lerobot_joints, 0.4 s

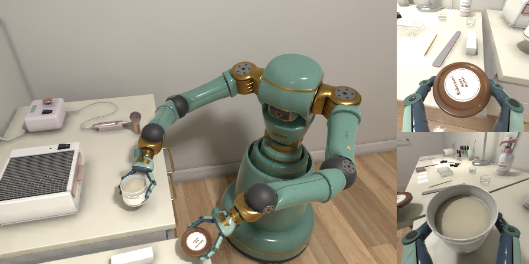R joints 83 41 -53 78 -122 36 -80, 677 -178 791, 87 35 -33, 37 -93 0, 53, tips 0 -33 96, 0 32 97. L joints 92 18 -64 59 -110 42 -93, 687 11 759, 68 -53 -51, -61 -79 1, 65, tips 0 38 97, 0 -38 97. Torso joints 103. Camera 985 206 1335, -67 -43 -60, -55 84 1
{"right_j1.pos": 82.6, "right_j2.pos": 41.2, "right_j3.pos": -52.8, "right_j4.pos": 78.1, "right_j5.pos": -121.9, "right_j6.pos": 35.7, "right_j7.pos": -80.1, "right_grip.pos": 64, "right_thumb_x.pos": 0.0, "right_thumb_y.pos": -32.6, "right_thumb_z.pos": 96.0, "right_index_x.pos": 0.0, "right_index_y.pos": 31.7, "right_index_z.pos": 96.8, "left_j1.pos": 92.4, "left_j2.pos": 17.6, "left_j3.pos": -64.1, "left_j4.pos": 58.6, "left_j5.pos": -110.4, "left_j6.pos": 41.6, "left_j7.pos": -92.5, "left_grip.pos": 78, "left_thumb_x.pos": 0.0, "left_thumb_y.pos": 37.7, "left_thumb_z.pos": 96.8, "left_index_x.pos": 0.0, "left_index_y.pos": -37.9, "left_index_z.pos": 97.0, "t1.pos": 103.5}

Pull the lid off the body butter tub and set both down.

{"right_j1.pos": 80.9, "right_j2.pos": 38.0, "right_j3.pos": -53.1, "right_j4.pos": 73.4, "right_j5.pos": -128.2, "right_j6.pos": 32.9, "right_j7.pos": -77.0, "right_grip.pos": 46, "right_thumb_x.pos": 0.0, "right_thumb_y.pos": -6.0, "right_thumb_z.pos": 90.4, "right_index_x.pos": 0.0, "right_index_y.pos": -7.3, "right_index_z.pos": 81.9, "left_j1.pos": 91.2, "left_j2.pos": 12.7, "left_j3.pos": -64.3, "left_j4.pos": 49.5, "left_j5.pos": -109.3, "left_j6.pos": 37.6, "left_j7.pos": -97.3, "left_grip.pos": 60, "left_thumb_x.pos": 0.0, "left_thumb_y.pos": 9.3, "left_thumb_z.pos": 92.9, "left_index_x.pos": 0.0, "left_index_y.pos": 4.3, "left_index_z.pos": 87.0, "t1.pos": 103.6}
